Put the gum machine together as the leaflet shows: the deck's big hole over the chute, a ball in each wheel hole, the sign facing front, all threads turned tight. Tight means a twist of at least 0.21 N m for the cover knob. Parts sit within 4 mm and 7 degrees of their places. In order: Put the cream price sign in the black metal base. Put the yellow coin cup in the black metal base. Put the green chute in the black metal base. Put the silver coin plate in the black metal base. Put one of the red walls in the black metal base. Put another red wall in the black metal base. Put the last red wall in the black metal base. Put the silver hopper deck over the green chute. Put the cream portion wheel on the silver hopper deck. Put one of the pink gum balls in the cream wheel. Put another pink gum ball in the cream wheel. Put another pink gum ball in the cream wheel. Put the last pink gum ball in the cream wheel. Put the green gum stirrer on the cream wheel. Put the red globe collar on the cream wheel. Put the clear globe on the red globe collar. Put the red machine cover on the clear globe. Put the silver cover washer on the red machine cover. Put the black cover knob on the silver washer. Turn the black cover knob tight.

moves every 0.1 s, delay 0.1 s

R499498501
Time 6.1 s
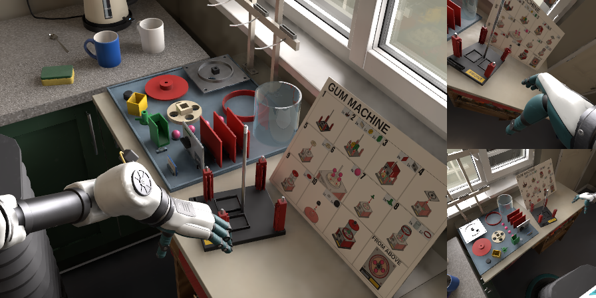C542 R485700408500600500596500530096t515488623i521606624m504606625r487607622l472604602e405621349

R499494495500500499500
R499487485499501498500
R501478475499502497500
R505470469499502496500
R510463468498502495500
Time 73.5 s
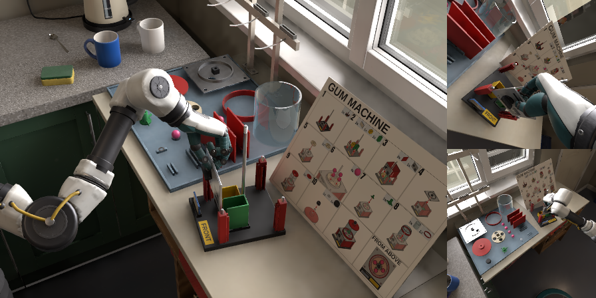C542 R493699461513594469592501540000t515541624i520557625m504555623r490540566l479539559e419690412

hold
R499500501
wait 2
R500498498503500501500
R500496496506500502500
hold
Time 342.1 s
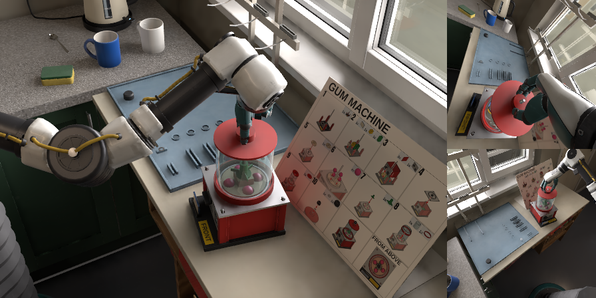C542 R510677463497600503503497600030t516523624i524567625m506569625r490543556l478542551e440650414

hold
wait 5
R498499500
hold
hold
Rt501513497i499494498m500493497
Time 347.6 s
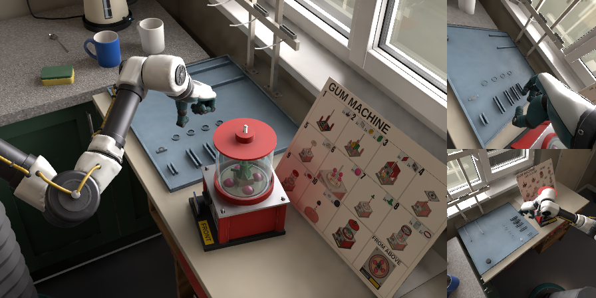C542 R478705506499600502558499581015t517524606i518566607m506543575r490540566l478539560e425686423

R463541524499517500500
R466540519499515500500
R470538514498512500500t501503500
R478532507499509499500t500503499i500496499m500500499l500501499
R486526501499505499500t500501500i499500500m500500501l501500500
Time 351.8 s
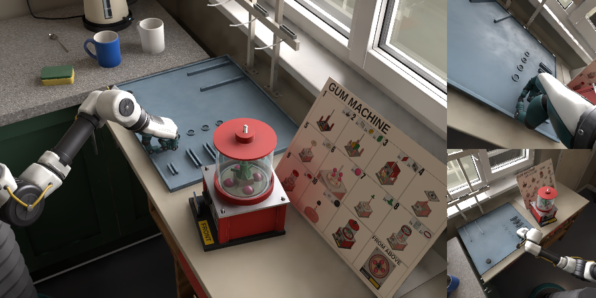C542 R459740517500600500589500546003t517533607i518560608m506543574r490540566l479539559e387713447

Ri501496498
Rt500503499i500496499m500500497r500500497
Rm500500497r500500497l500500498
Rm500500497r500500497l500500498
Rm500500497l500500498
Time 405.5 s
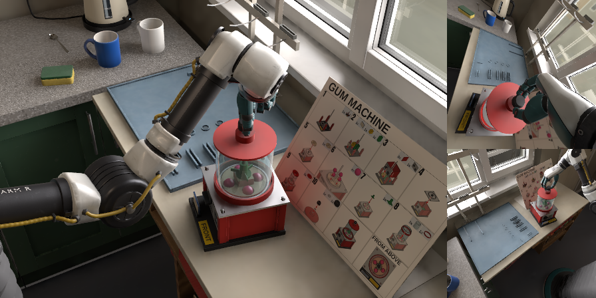C542 R511672463497600501503499600027t515525624i524567626m506567625r490540566l479539559e453663407

Ri500499499m500495500
Rm500497500
Rt500508499i499493499m500497499r500500499
Rt501514497i499490498m500495497r500500497l500500498
Rt501515497i499489498m500494497l501500497
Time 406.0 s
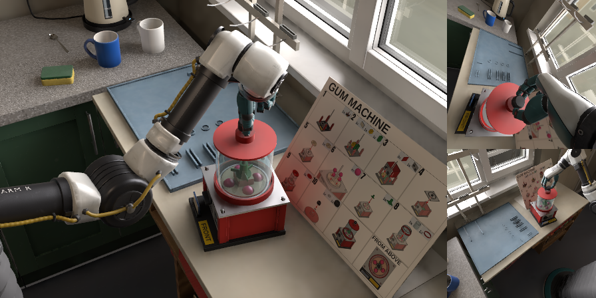C542 R511672463497600501503499600025t515524624i524565626m506563626r490540566l479539559e453663407

R498499499500510500500i499489497m500493497r500500497
R498499499499530500500t501514497r500500497l501501497
R498499499498547500500t502516496i498488497m500492497r500500497
R498499499498555500500t503518495i497488496m500491496r500500497l500500498
R498499498499555500500t504520494i497487496m499490496r500500497l500500498
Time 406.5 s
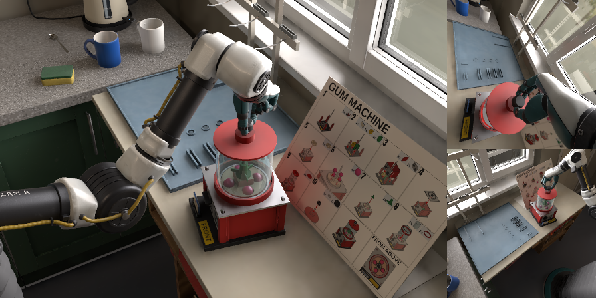C542 R511672463497600501538500593023t514526624i525564626m506563625r490540561l479539555e449670409

R497499498499556500500m499490496l500500498
R497499499498556501500r500501497l500501498
R497499499497556501500i498486496
R497499499497556501500
R496499500497555500500m500492497r499501499l500501499
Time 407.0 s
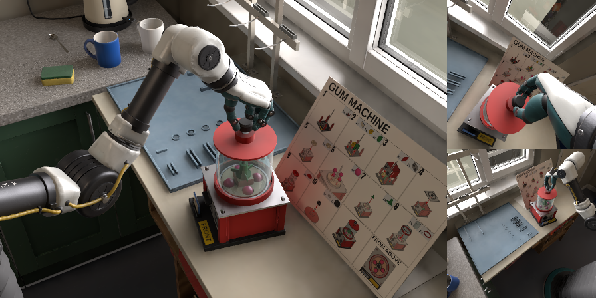C542 R511672462497600502598503521022t515526624i524564626m506562625r491541557l479540552e436672422

R496499500498554500500
R497499501498549500500
R497499501498543501500r500502499l500501499
R497499500499529501500
R497499500500514500500
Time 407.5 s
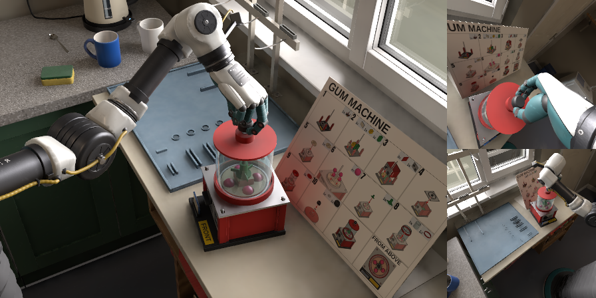C542 R510672462498600501578502438022t514526624i524563626m506562625r490542556l478541551e436656430

R497499500500503500500
hold
hold
R498499500500498501500t502512497i498491497m500495498
R498499500500494501500t500502500i500499500m500499500
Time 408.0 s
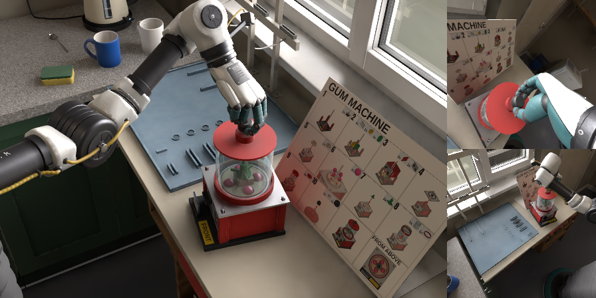C542 R510672462499600501570502429022t515526624i525564626m506562625r490543556l478542551e436652431

R498499500501480500500t500498500i500502500m500502500
R498499501501466500500t500497500i500504500m500504500
R499499501501455500500t499494500i500510500m500509500r500499501l500499501
R500498500501449499500t500496500i499508499m500509500r500499502l501497503
R499498500501447499500t500499500i499505499m500508500r500498506l500499504
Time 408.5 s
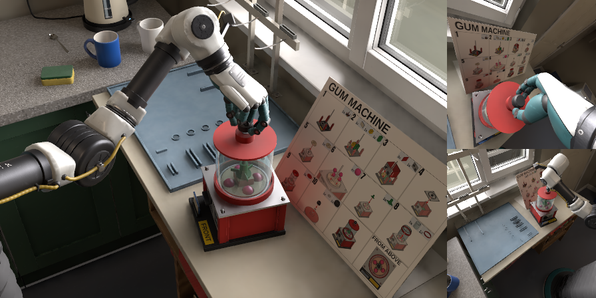C542 R510672462497600501593503464031t515522624i525569626m506567625r490543556l478542551e434664428

R499498499501446499500i499500499m500502500r500499504l500499503
R499497500502445499500i500498500r500499506l501499506
R500497500502445499500t500501500m500498500r500499505l501499504
R499498500501446499500l501500504
R499498500501446500500
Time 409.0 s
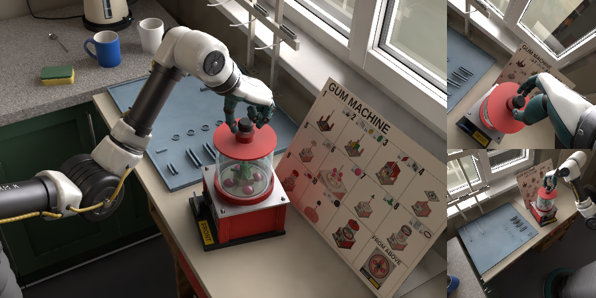C542 R511672462498600501584501554036t515521624i524573626m506573625r490541564l479539558e440674417

R499497501502446500500r500500501
R499497501502445500500
R498497500502457500500
R498497500501477501500
R497498500501493501500
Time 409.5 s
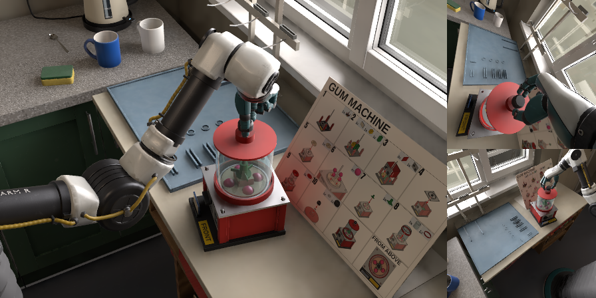C542 R511672463499600501509500600036t515522624i524572626m506572625r490540566l479539559e452665407

hold
R498498499
Rt500505500i500494500m500495500
hold
Rt500505500i500494500m500495500
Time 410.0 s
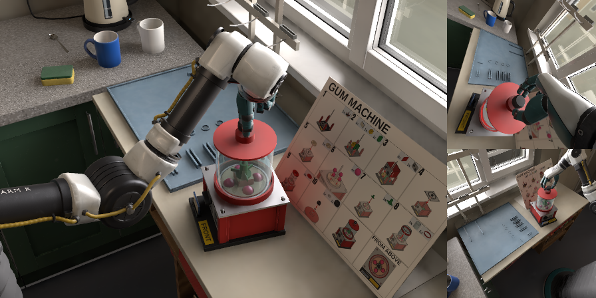C542 R511672462498600501503499600034t515522624i524571626m506571625r490540566l479539559e453664407

Rt500499500i500494500m500495500
Rt500499500i500499500m500495500
Rm500495500
Rt501507499i499496499m500499499
Rt501515497i499492498m500497498r500500498l500500498
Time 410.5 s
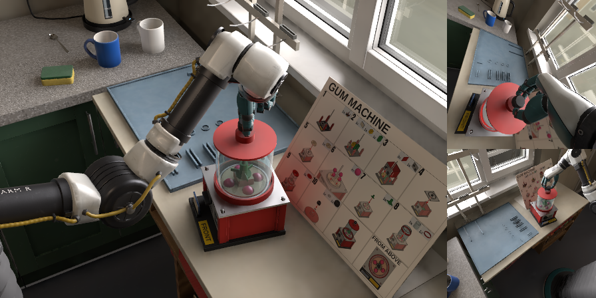C542 R511672463497600501503499600027t515523625i524566626m506564626r490540566l479539559e453664407

R498498499500504500500t501517496i499491498m500495497r500500497
R498498500499522500500t501515496l501500497
R498499500498541500500i498490497m500493497r500500497
R498498500499553500500r500500497l501501498
R498498499499555500500t503516496i498489497m500492498l500500498
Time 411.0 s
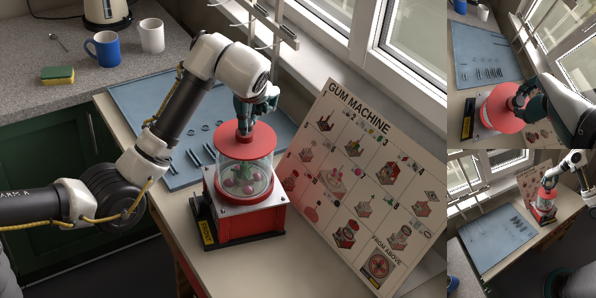C542 R511672462497600501539500592023t514526624i524565626m506564625r490540562l479539556e450669408

R498498499498556500500t503519495i498489497m500492497r500500497l500500498
R498499499498555500500t504521494i498488497m500491497l500500498
R498499499498556500500r500501497l500501498
R497499499498556501500l500501498
R497499500498555501500i498488496m499492497l500501498
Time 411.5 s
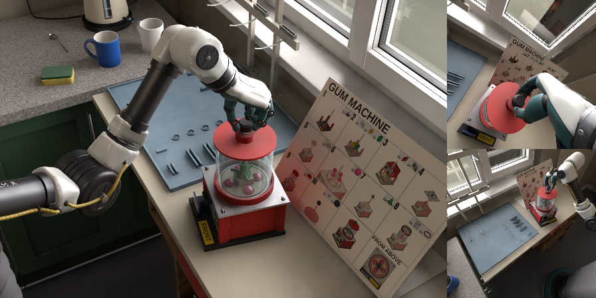C542 R511672462498600502598502519023t515526624i524565626m507563625r490541558l479540553e437673421

R497499500497554501500r499501498
R497499500497551501500
R497499500498547500500
R497499500499536500500r500502499l500501499
R498498499499519500500
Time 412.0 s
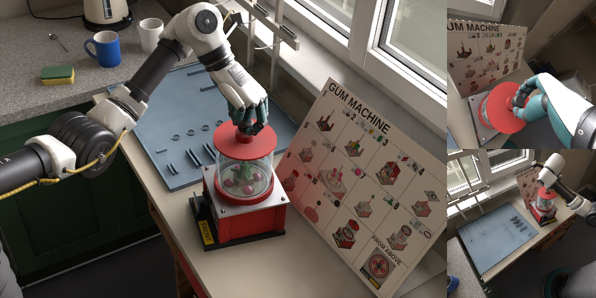C542 R510672462498600501574502433023t515526624i524565626m506563625r490542556l478541551e436654430

Rt502518495i498489497m500494498
R498498499500501500500t502515496i499491498m500496498
hold
hold
R498499499500498500500t501512497i499493498m500496499
R499499500501493500500t500505499i499497499m500498499
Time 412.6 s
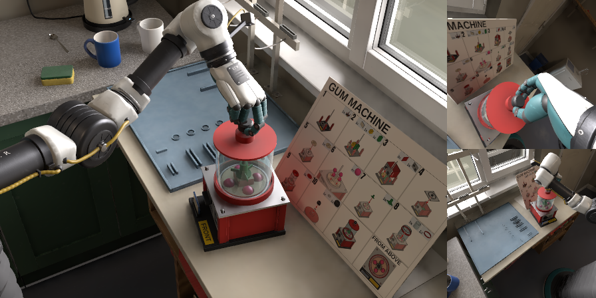C542 R510672462498600501570502429023t516526624i525565626m506563625r490543556l478542550e436652431

R499499500501480500500t500499500i500501500m500501500
R499499500501466500500t500497500i500503500m500503500
R499499500501456500500t500496500i500505500m500505500
R499498500501450499500t499495499i499508499m500508500r500499502l500499501
R499497500501447499500t499498500i499505500r500498506l501498505
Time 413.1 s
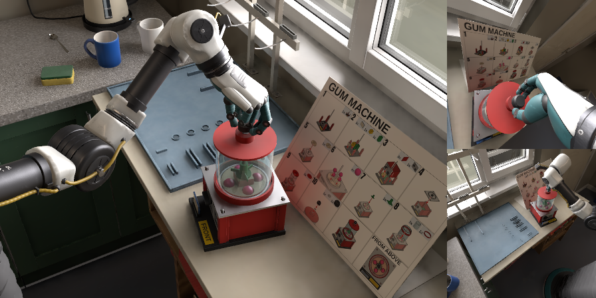C542 R510672462497600501596503472031t516522625i524569626m506567625r490543556l478542550e434664428

R499498500501445499500i500502500r500498504l500498504
R499498500501445499500t500501500i500499500m500501500r500499507l501498506
R499498501502445499500t500501500r500499505
R499497501502445499500r500499505l501499504
R499497501501445500500r500500502
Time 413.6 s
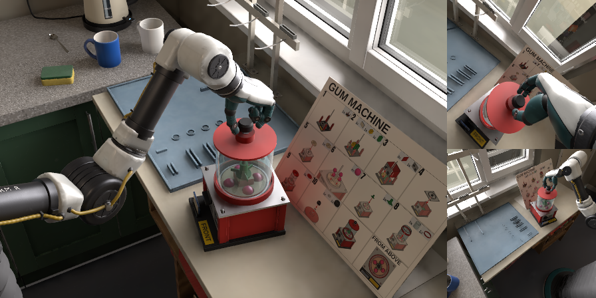C542 R511672462498600501579501562036t515521624i524572625m506572625r490541564l479539558e440674417

R499497501501446500500r500500501
R498498501502445500500
R498498501502457500500
R498497500501477501500
hold
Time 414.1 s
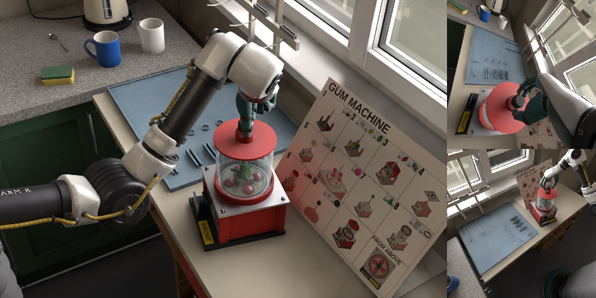C542 R511672463499600501506499600036t515521624i524572625m506572625r490540566l479539559e452665407

hold
hold
Rt500505500i500495500m500496500
hold
Rt500505500i500495500m500496500
